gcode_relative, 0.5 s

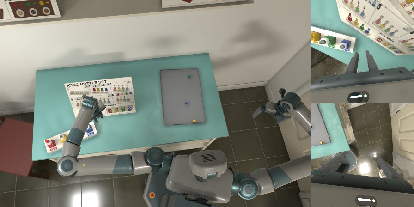R 480 -319 320, 0 0 -100, 0 -100 0, 128. L 256 658 155, -1 1 -100, 88 -47 -1, 30. Base. Camera -121 212 1659, 36 8 -93, 27 -96 2

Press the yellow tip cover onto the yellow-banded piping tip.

T2 G91 G1 X68.5 Y-129.0 Z-18.1 A0.1 B0.0 C-9.8 S29.5
